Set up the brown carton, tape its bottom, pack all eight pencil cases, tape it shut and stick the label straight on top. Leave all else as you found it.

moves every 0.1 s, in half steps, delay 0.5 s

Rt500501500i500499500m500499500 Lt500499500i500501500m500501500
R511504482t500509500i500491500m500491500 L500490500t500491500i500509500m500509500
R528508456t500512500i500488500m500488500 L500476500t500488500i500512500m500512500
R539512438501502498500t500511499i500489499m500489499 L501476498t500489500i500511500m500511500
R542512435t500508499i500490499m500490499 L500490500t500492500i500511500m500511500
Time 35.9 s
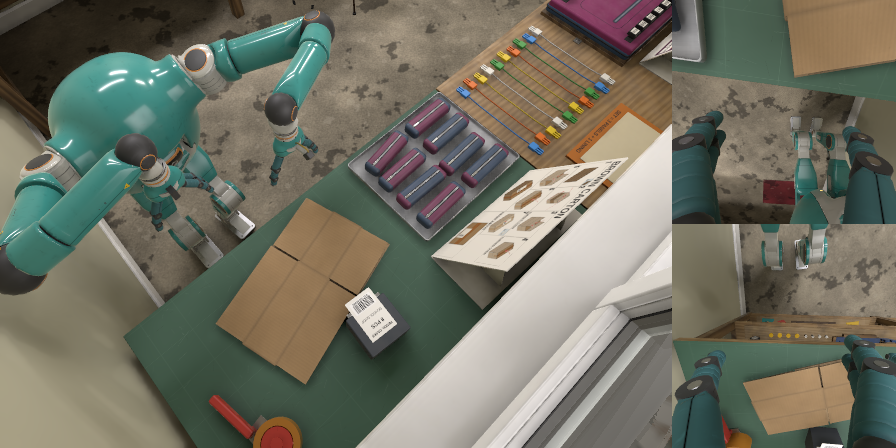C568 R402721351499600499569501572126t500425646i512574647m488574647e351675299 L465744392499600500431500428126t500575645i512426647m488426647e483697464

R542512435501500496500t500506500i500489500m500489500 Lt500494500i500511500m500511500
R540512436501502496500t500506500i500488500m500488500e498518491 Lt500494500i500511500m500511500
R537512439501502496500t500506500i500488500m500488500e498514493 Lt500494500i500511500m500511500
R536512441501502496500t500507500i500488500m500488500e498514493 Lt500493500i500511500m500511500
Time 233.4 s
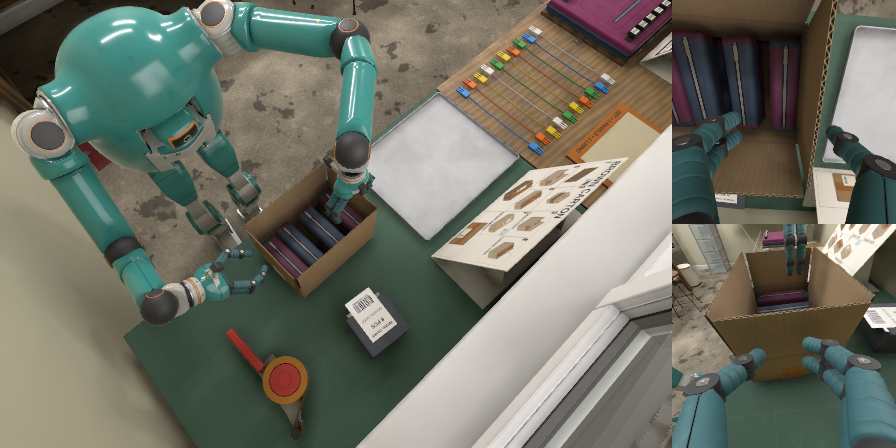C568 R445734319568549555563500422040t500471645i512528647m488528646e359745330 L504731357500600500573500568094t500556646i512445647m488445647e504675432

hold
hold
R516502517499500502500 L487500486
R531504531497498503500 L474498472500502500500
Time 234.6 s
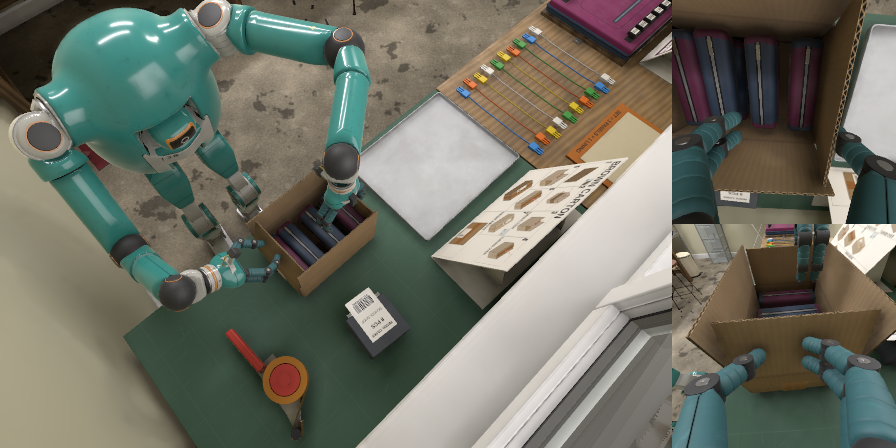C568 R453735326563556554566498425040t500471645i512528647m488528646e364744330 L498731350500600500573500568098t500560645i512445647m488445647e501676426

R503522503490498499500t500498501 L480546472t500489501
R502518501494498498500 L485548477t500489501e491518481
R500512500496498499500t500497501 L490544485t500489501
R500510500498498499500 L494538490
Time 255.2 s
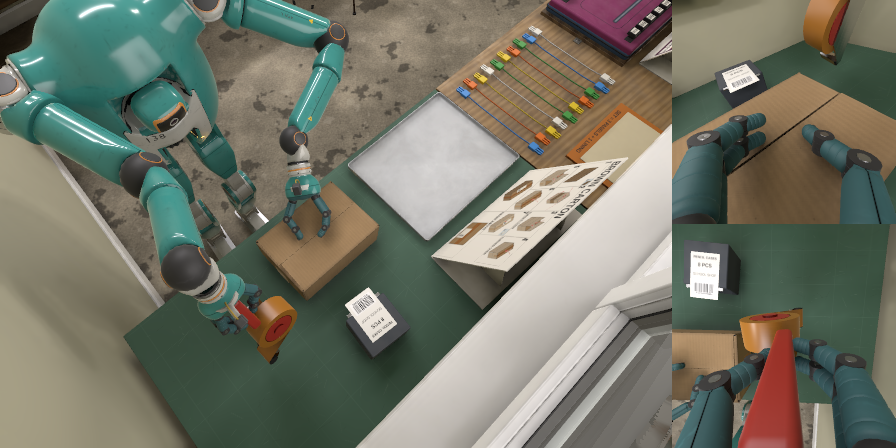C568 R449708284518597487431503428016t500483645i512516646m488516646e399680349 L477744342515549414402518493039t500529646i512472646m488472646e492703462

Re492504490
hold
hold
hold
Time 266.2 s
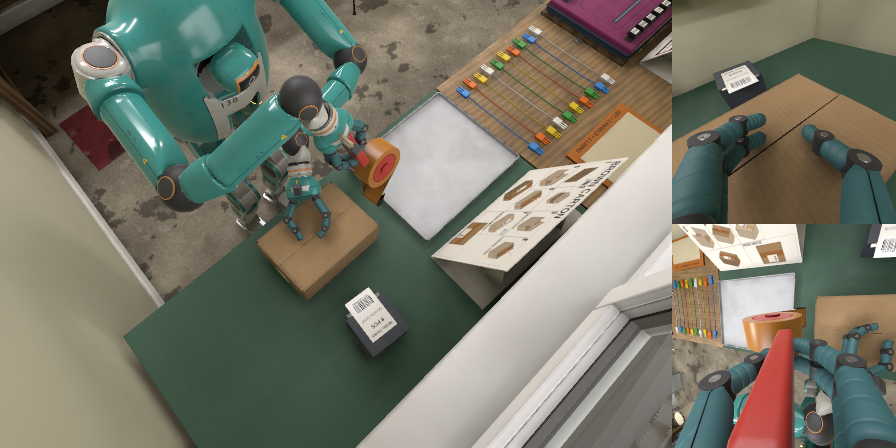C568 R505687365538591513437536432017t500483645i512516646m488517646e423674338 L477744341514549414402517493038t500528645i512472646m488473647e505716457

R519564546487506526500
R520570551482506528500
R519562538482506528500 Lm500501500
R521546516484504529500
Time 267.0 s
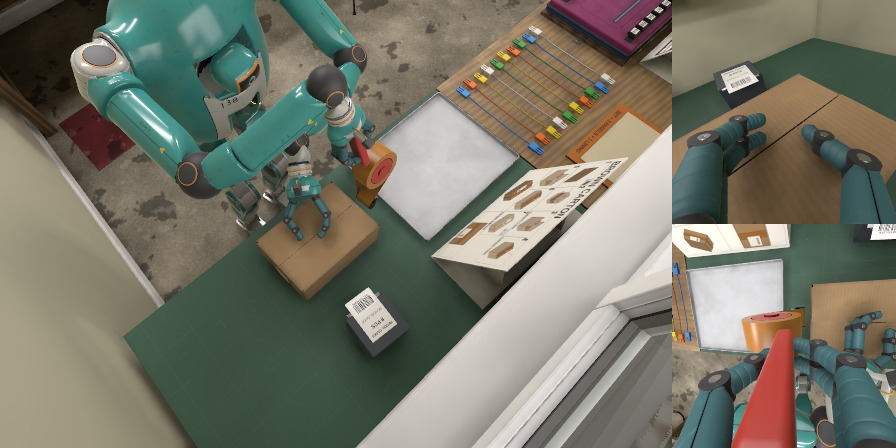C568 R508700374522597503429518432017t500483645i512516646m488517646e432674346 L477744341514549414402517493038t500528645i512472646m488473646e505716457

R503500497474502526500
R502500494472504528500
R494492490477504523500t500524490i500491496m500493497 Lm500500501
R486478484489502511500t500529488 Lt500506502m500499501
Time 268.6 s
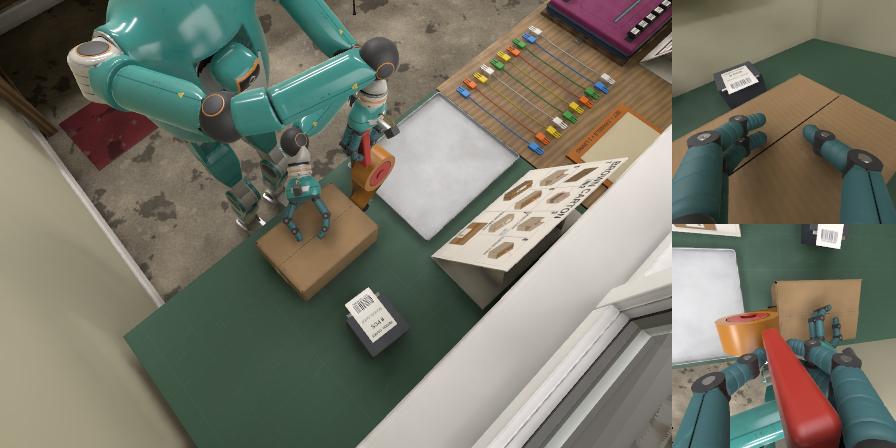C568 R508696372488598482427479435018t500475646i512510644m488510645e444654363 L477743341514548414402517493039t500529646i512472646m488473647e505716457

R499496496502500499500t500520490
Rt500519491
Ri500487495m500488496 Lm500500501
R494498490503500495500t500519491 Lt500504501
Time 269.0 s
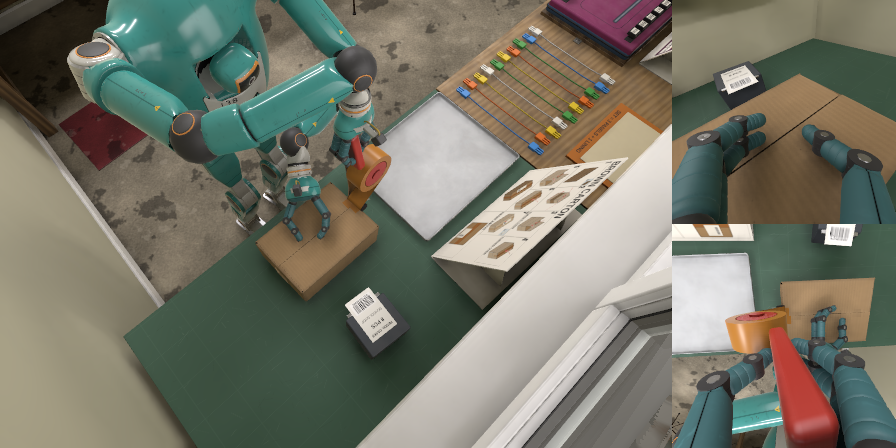C568 R504690367501600496426498433016t500482645i512515646m488516647e434651350 L477744341514548414402517493039t500529645i512472646m488472646e505716457

R481498476511500489500
R470498465517500482500t500518491i500488495
R465498462518500480500m500489496
R468502465515500483500
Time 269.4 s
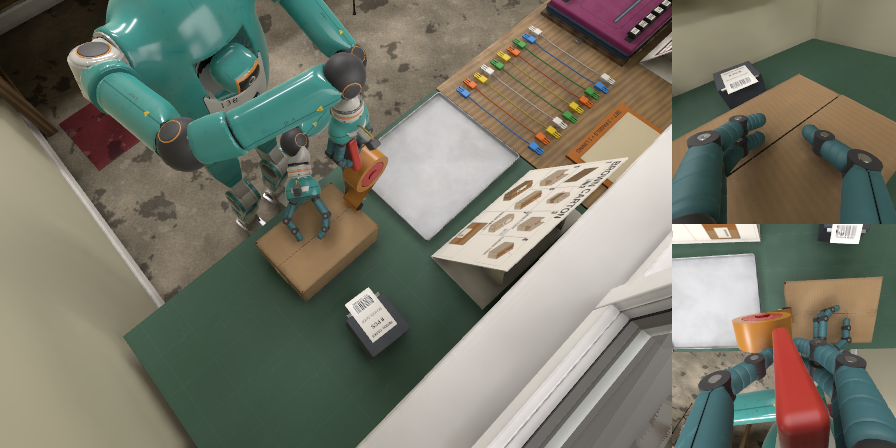C568 R503689366505600500426503433016t500483645i512516646m488517647e431650347 L477744341514548414402517493039t500529645i512472646m488471646e505716457

R473510470511500490500
R476514473505500495500t500520490i500487495m500488496 Lm500500499
R478516474500500500500t500521490i500486495m500487496
R483516479 L506516500t500503501
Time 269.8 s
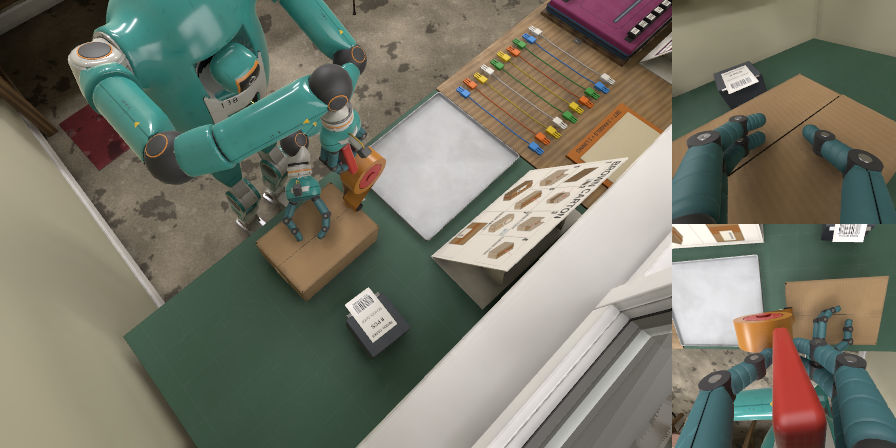C568 R500689362512599506427513433016t500483645i512516646m488517646e424653340 L477744341515548414402517493040t500529645i512472646m488472647e505716457

Rt500521490 L502494499509500498500m500501500
R499512496499500502500i500485495m500486496 L483478508516504502500
L445476527528510512500e515456473
L418486544540514519500t500498499e511454468
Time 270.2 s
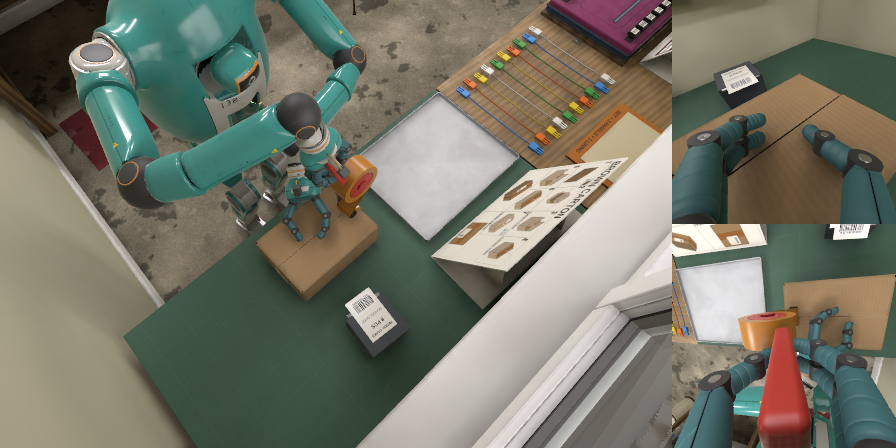C568 R493690356520597513428524434016t500483645i512516646m488517646e413657331 L477744341515548414402517493040t500529645i512472646m488471647e505716457

L413498549544516522500e500462467
L430510539534514519500e495480474
Rt500519491 L466526520518506509500t500499500
L492534506
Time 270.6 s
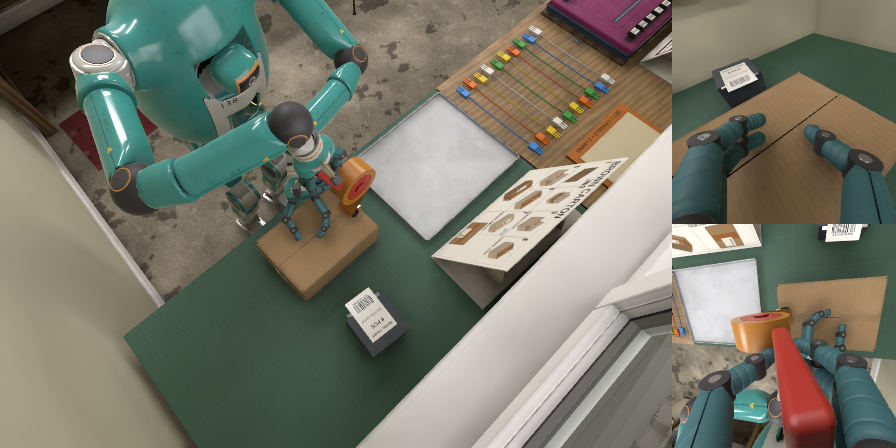C568 R491692353520597513428524434016t500484644i512517646m488517647e410658330 L476742342513554417401516495042t500531646i512472646m488472646e506714455

hold
Rt500518492i500485494m500486495 L499520502503500503500m500499501
hold
Lm500499502
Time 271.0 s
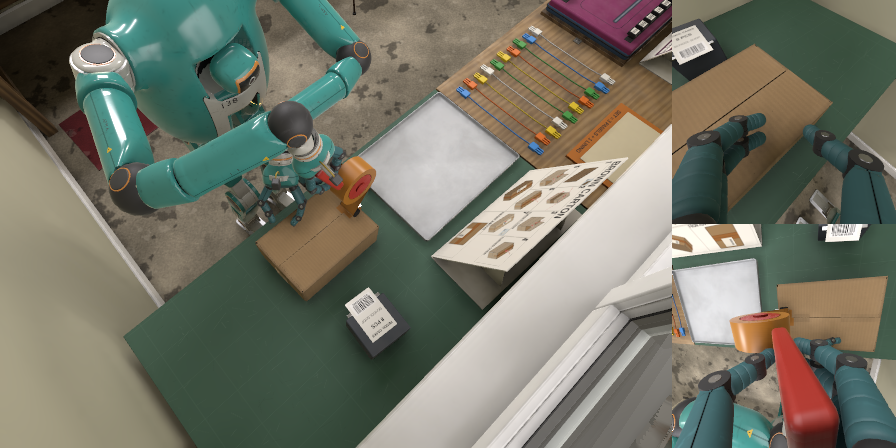C568 R491691353521597513428524434016t500484644i512517647m488517647e410658330 L459741351496574433400502508040t500530645i512472646m488472646e507706449

R494508492
R479510478
R464510466
R452508454e453498481 L500520500m500499502
R449508451e449496482 Lm500499503
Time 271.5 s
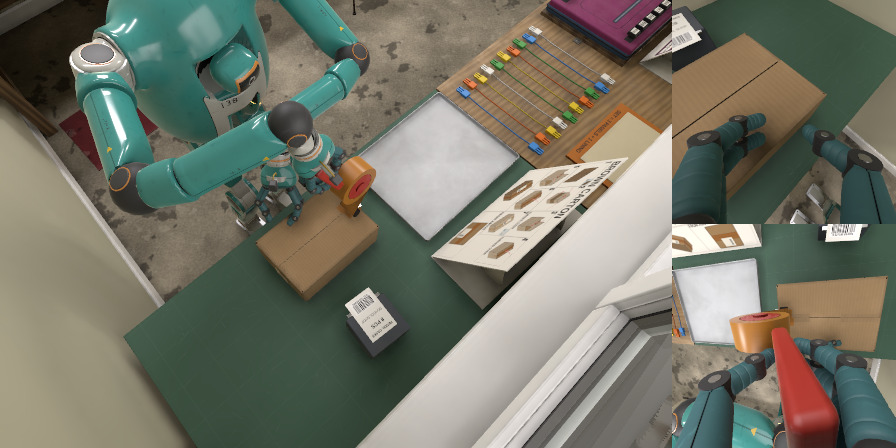C568 R491692353520597513428524434016t500484644i512517646m488517647e410658330 L457742352495576435400501509040t500529645i512472646m488472645e506707449

R447508449t500520491m500486494e448498484
R447508449
R445506448
R445506448
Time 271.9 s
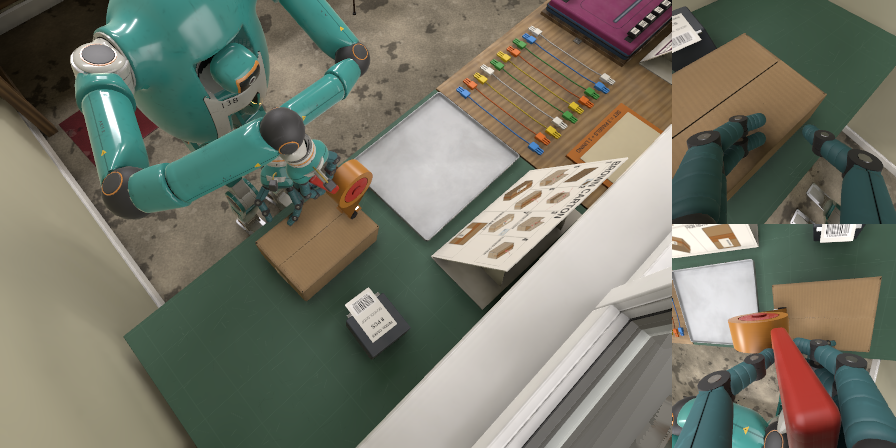C568 R487692350521597513429525434016t500483644i512517646m488517647e405659327 L457742352495576435400502509039t500529645i512472646m488472646e506707449

R445508448
R447508451i500484494m500485495
R447508451
R447506449
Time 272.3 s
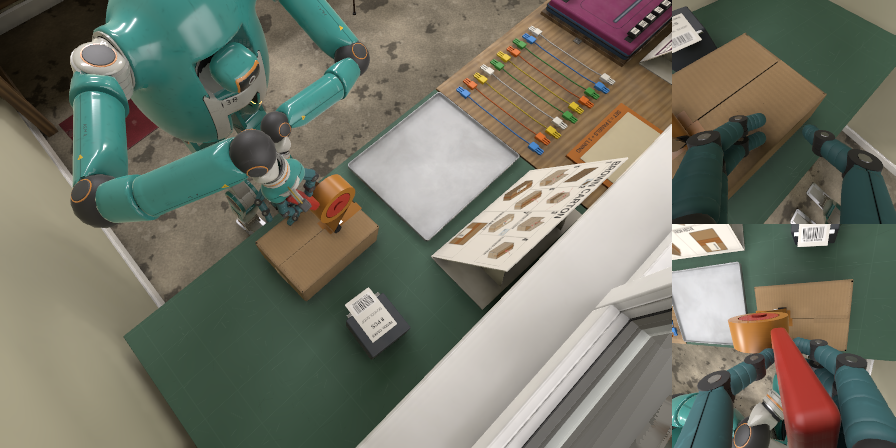C568 R476692340522597514429525435016t500483644i512517646m488517647e393659324 L457742352496576435400502509039t500529645i512472646m488472646e506707449

R445506448 Lm500498502
R445508448
R445508448
R447508449499500502500
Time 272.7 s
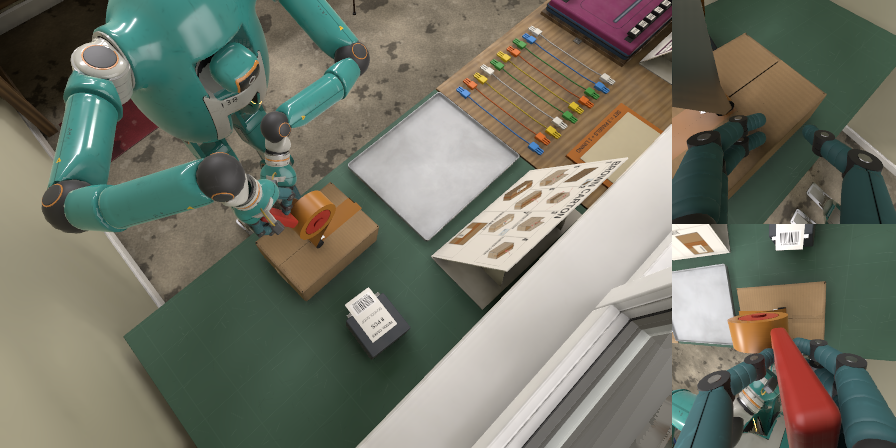C568 R466692331521597514429525435016t500483644i512517646m488517647e381659322 L457742352496576435400502508039t500529645i512472646m488472646e506707449

R447510449505500497500e451494506
R447512449508500492500e448496507
R448518447513500489500e448504509
R450524447516498488500t500519492i500485494e456508509
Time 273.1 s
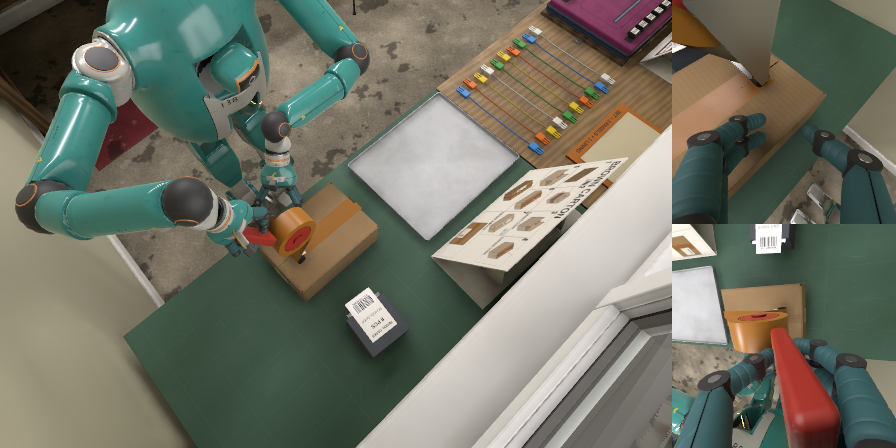C568 R453692319521597514429525434016t500483644i512516646m488517647e371658321 L457742352496576435400502508039t500529645i512472646m488472647e506707449

R452526448517498484500i500486495m500487495
R457530451518500480500 Lm500497502
R460540454520500480500t500519491i500488495 Lm500497502
R471546461522500481500t500518492i500488496m500488496
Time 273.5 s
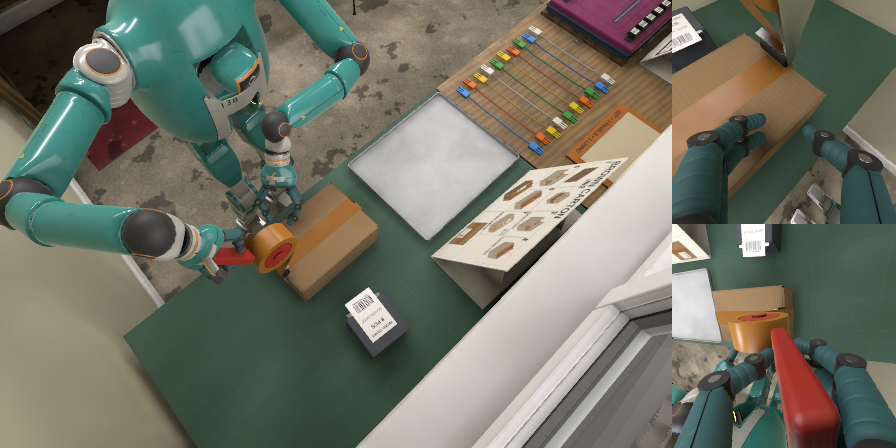C568 R442693309526595518430531436016t500483644i512516646m488517647e359658322 L457742352496576435400502509039t500529645i512472646m488472647e506707449

R483550471522500479500
R494542484523500477500
R503522495525500476500
R508504502526500474500
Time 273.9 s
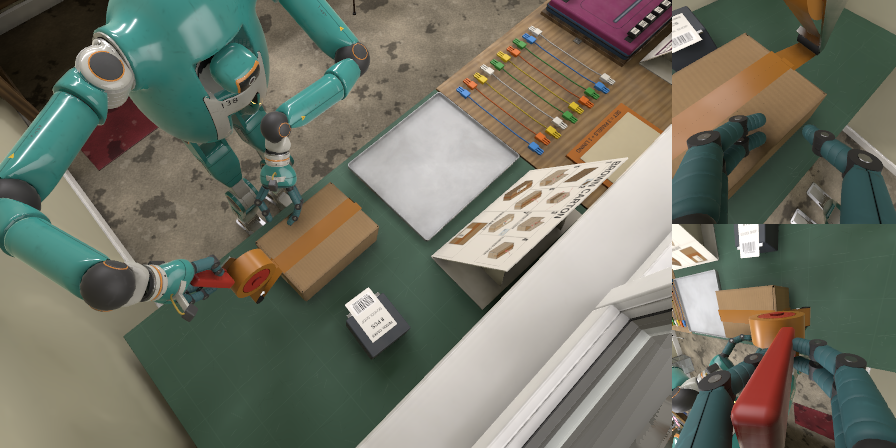C568 R432699299536588530435547440017t500482645i512516646m488516646e351660324 L457742352496576435400502508039t500529645i512472646m488472647e506707449

R504500499526500472500
R499502498527500470500 Lm500497502
R497504497527500470500
R497504497526500472500
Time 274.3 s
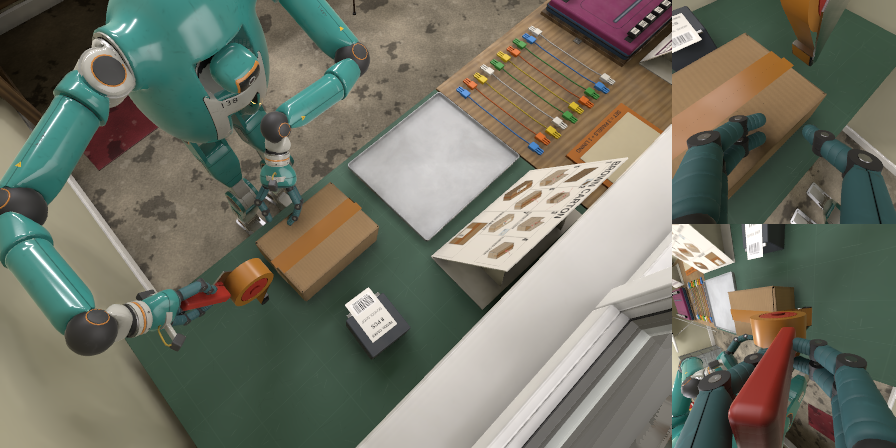C568 R428707293547578541443563447017t500482645i512516646m488516646e350668324 L457742352496576435400502508039t500529645i512472646m488472646e506707449

R501504498526500472500
R504510501523498475500i500483494m500482494 Lm500497502
R505530503517498484500t500515493i500477492m500476492
R507542506t500516492i500473489m500472489
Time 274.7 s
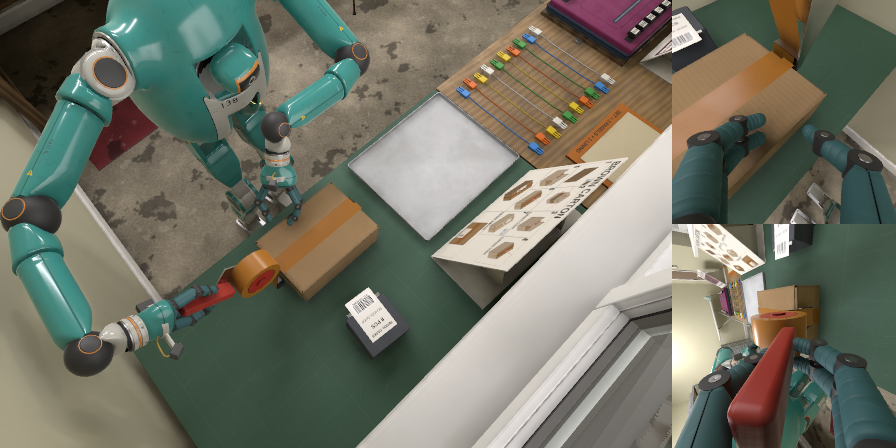C568 R429708294562555555459583463017t500482645i512516646m488516646e352675324 L457742352496576435400502508039t500529645i512472646m488472646e506707449

R509548506t500518491i500471488m500469488
R511540507506498493500i500470488
R510520509t500519490m500469488
Ri500470488
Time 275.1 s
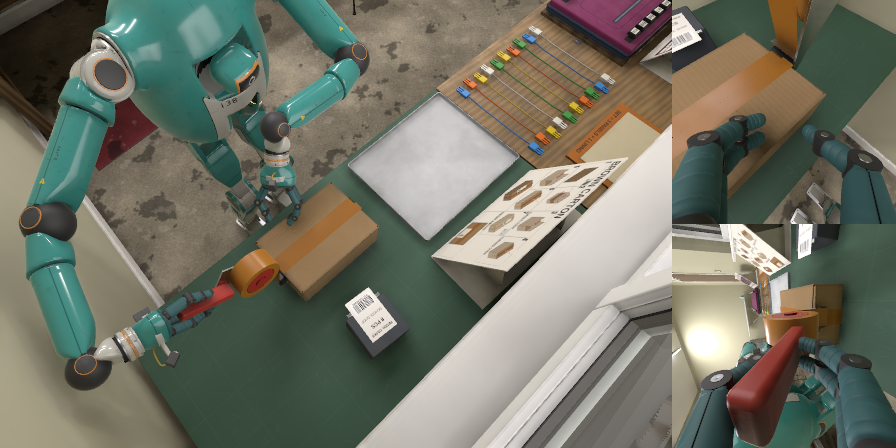C568 R427709292570535562474593476020t500487644i512523648m488524648e356683324 L457742352496576435400502508040t500529645i512472646m488472646e506707449

R509498506
hold
hold
R521486516499500502500
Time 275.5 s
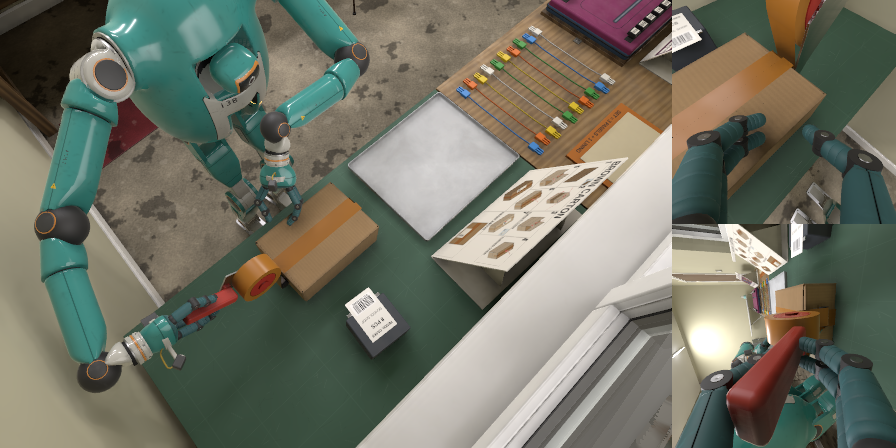C568 R427718292570535562474594477019t500487643i512523647m488524648e359687324 L457742352496576435400502508040t500529645i512472646m488472646e506707449

R534474528491500510500
R537470533488498513500
R535472532488500515500
R535472532487500517500t500518491m500468487
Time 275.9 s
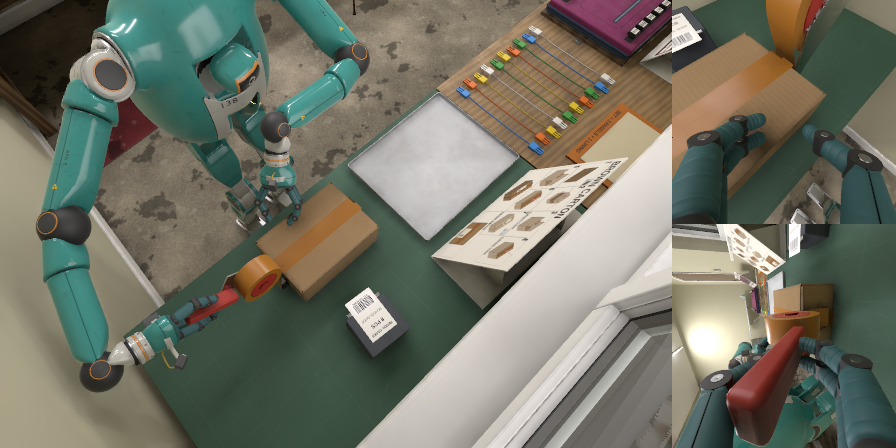C568 R427719292570535562474594476019t500487643i512523647m488524648e359688324 L457742352496576435400502508040t500529645i512472646m488472646e506707449

R532470529485500517500
R515464512481500516500
R497458495480500513500
R488448482477502510500t500519491i500474488m500473488
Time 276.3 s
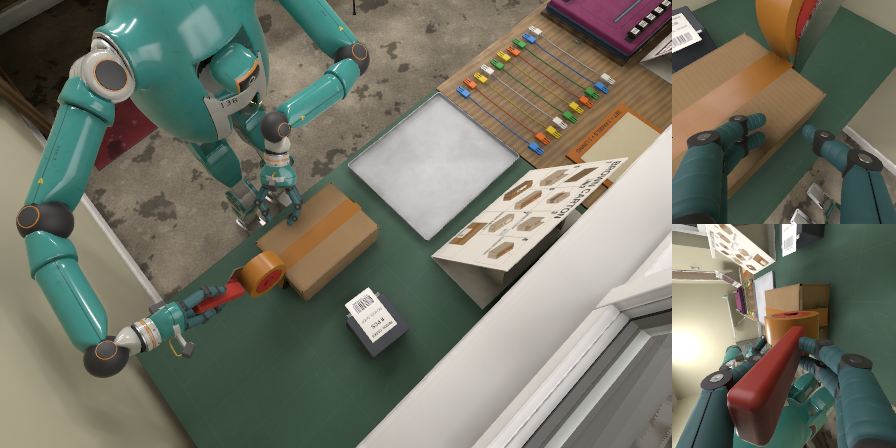C568 R432716296566548559465588468019t500487643i512523647m488524648e353682324 L457742352496576435400502508040t500529645i512472646m488472646e506707449

R491440481474502505500 L502518501m500497503
R494432482470502504500t500518492i500475489m500474489 L502502501
R498434483472504503500t500517492i500476490m500475489 L502482501
R501458490483502502500 L502466499m500497501
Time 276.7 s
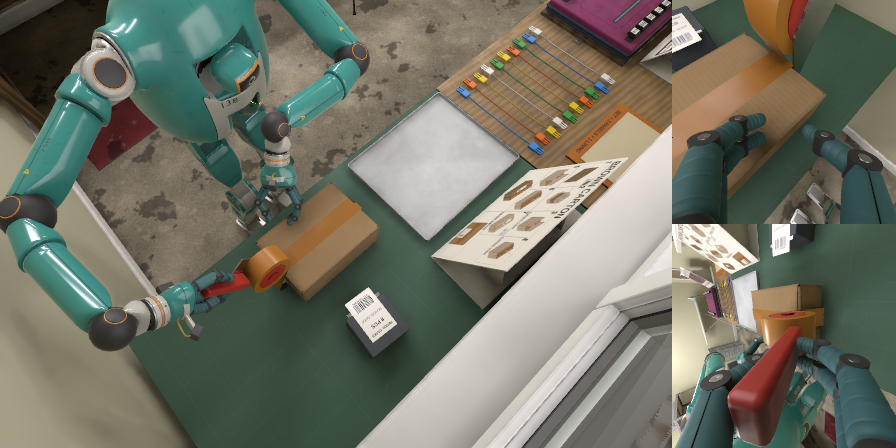C568 R436708300556567548451574454018t500485644i512520647m488521648e350673324 L457742352496576435400502508039t500529645i512472646m488472646e506707449

R499484498t500517493m500475490 L501456498m500501499
L498474499m500502498
R500500500501500498500 Lm500502498
Rt500517493i500478491m500477491
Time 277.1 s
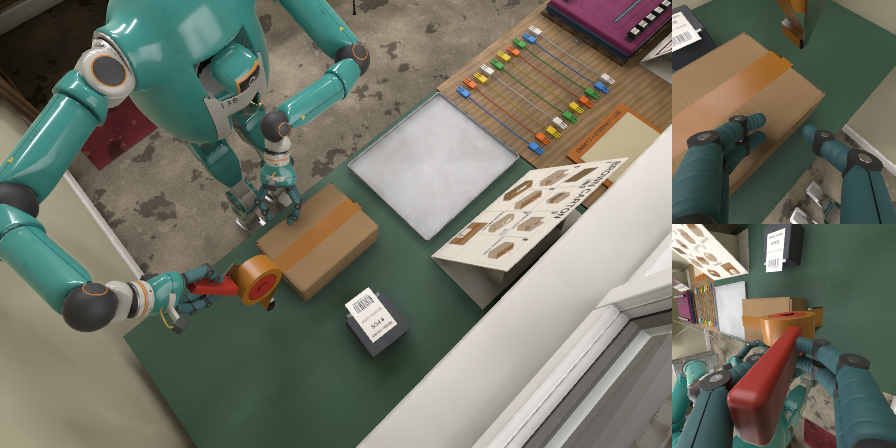C568 R434696296552579532446559440018t500485644i512520647m488521648e348664325 L457742352495577436400501508040t500529645i512472646m488471648e506707449

R500500500t500516493i500479491m500478491
Ri500480491
Rt500515494i500480492m500479492
R499502502i500481492
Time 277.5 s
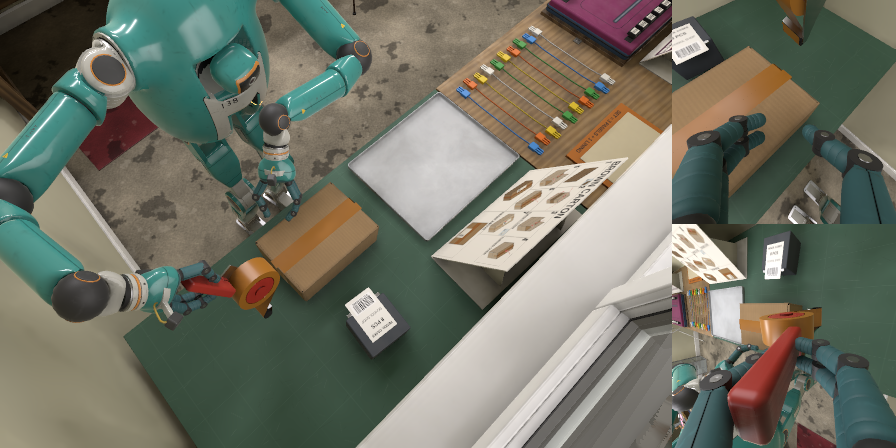C568 R434692295551581527445556437018t500484645i512519647m488520647e347661325 L457735352495576436400500508040t500529645i512472646m488471648e507704447

R499502504500500500500 L498504501
hold
R498500499t500514494
hold
hold
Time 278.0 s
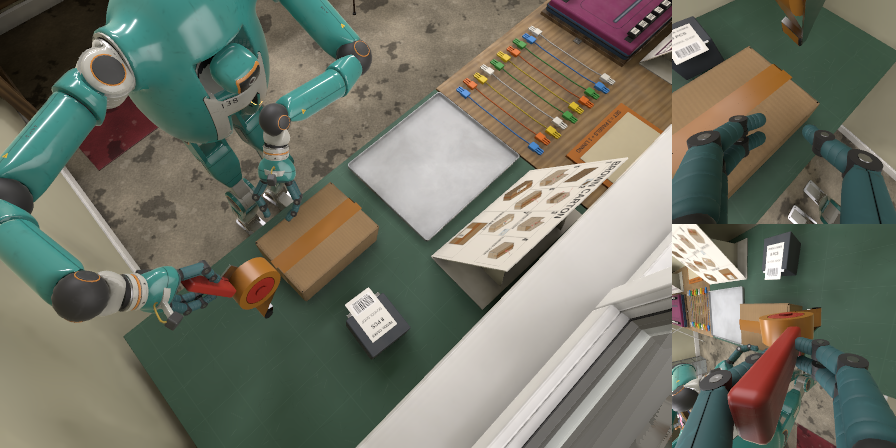C568 R434692295552581527445556437018t500484645i512519647m488520647e347661325 L457735352495576436400500508040t500529645i512472646m488472647e507704447

B503499498
B515497490
B530495479
B543493470
B547492468
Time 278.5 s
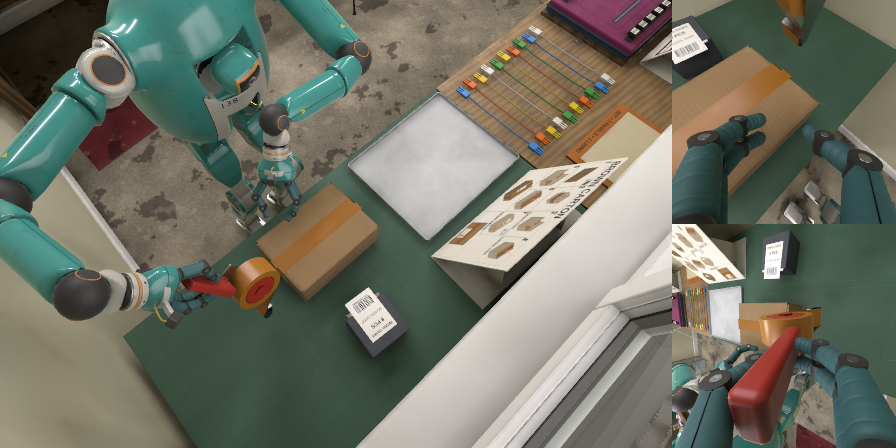C568 R434693296551582527445555437018t500484645i512519647m488520647e347661325 L457735352495576436400500508040t500529645i512472646m488472647e507704447

B542492471
L497498503 B529494480
B512498491
hold
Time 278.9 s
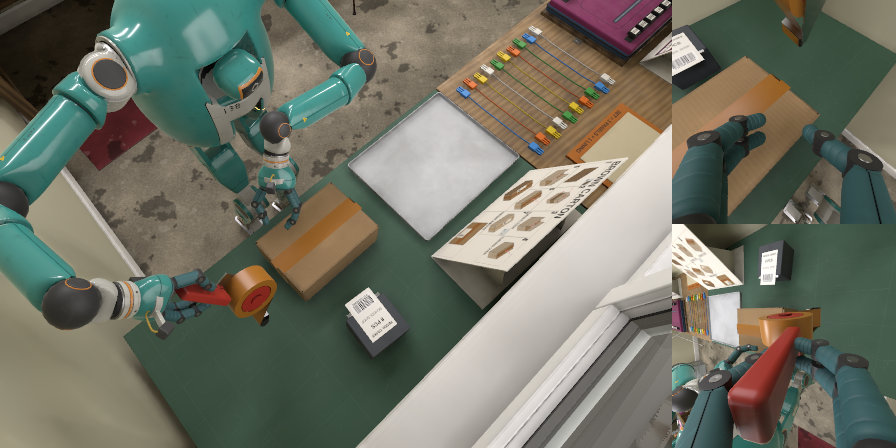C568 R432692289553582524443555439018t500484645i512518647m488519647e347661323 L458735344492576436401500513040t500529645i512472646m488472647e511704439

hold
hold
hold
hold
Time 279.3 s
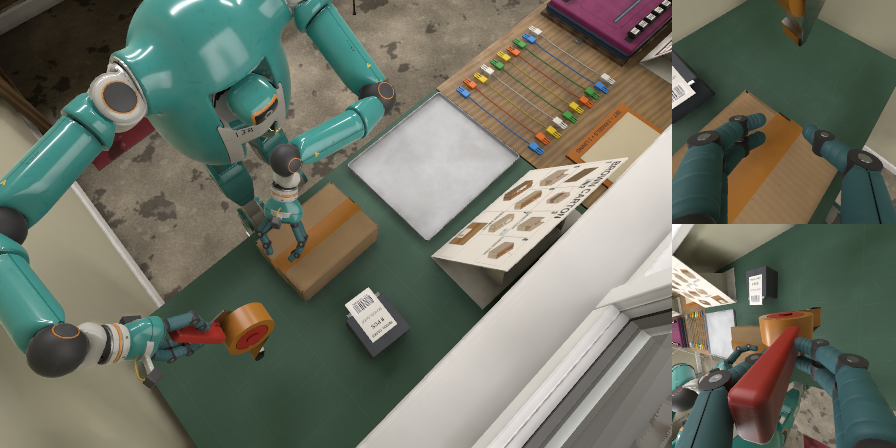C568 R431694273554582521438555444018t500484645i512519647m488519647e347661314 L461736326487577437402500520040t500529645i512472646m488472647e520704416

hold
hold
hold
hold
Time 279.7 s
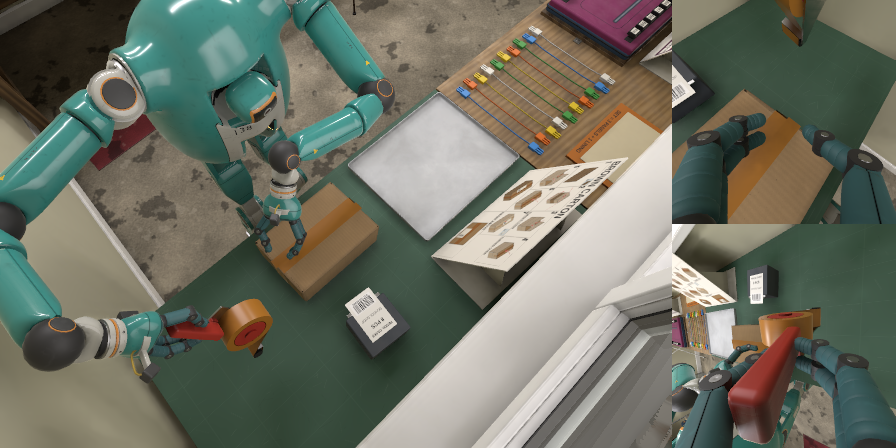C568 R430693275554582521438555444018t500484645i512518647m488519647e347661314 L460735328487576437402500520040t500529645i512472646m488472647e520704416

R509500459493492519500 L500500500
R517500422487484540500
R519508412486482546500
R509518418485484542500
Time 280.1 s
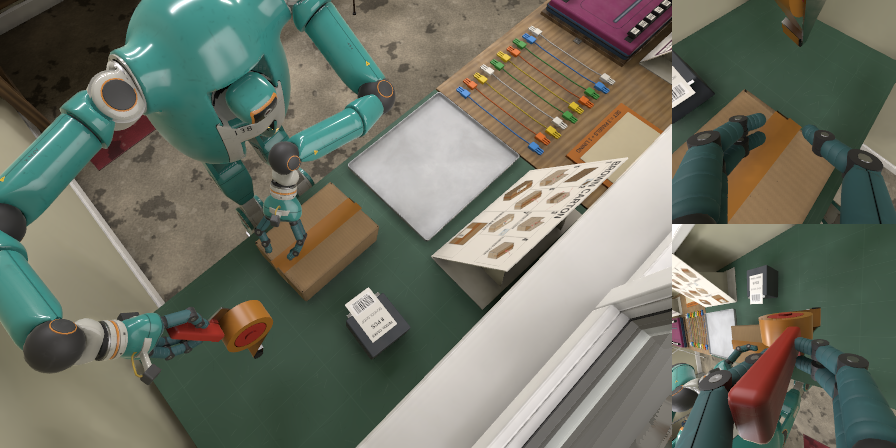C568 R430693274554582521438555444018t500484645i512518647m488519647e347661314 L460735328487576437402500520040t500529645i512472646m488472647e520704416

R487538432484490529500i500484494m500481492
R466558448486494513500
R454574461489498501500
R455576476491500496500
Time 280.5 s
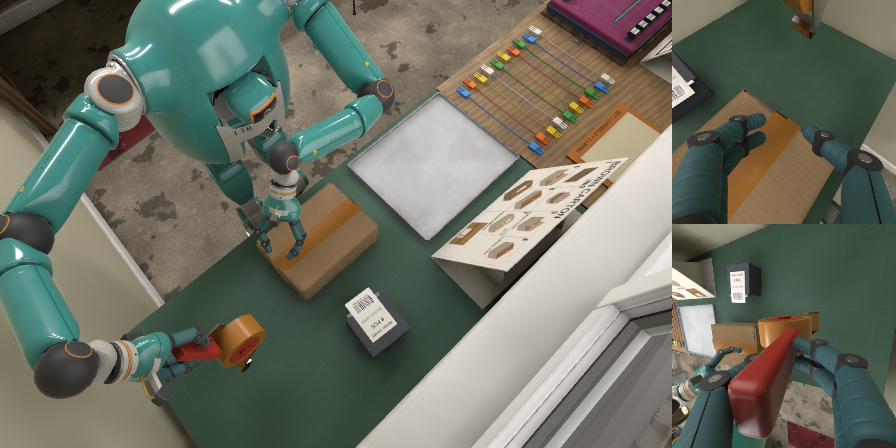C568 R432694263537591519434540436018t500483645i512517646m488518647e361662309 L460735327487577437402500520040t500529645i512472646m488472647e520704416

R457562499487500488500
R461544523482500481500
R459530537478500475500
R458536543476500473500
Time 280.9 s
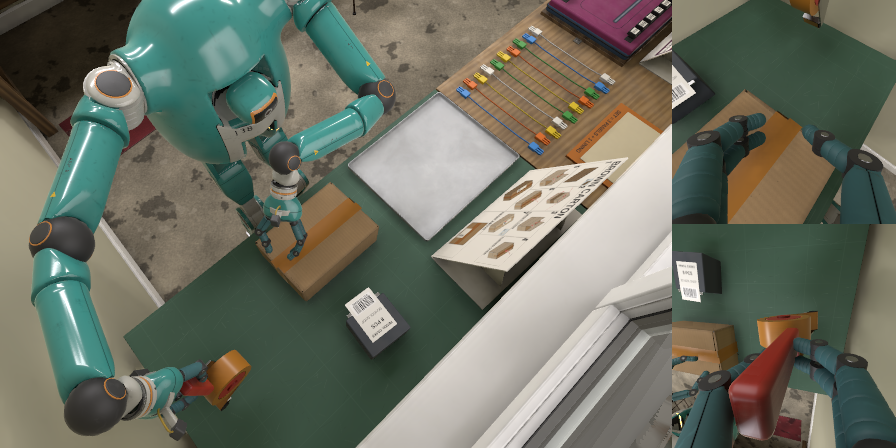C568 R429702251520597512433523429018t500483645i512517646m488518647e380661306 L460735328487576437402500520040t500529645i512472646m488472647e521704416

R460542541475500471500t500517494m500481492
R474556528472500466500
R491566512469500461500t500518493i500483493m500480491
R511576490468500458500
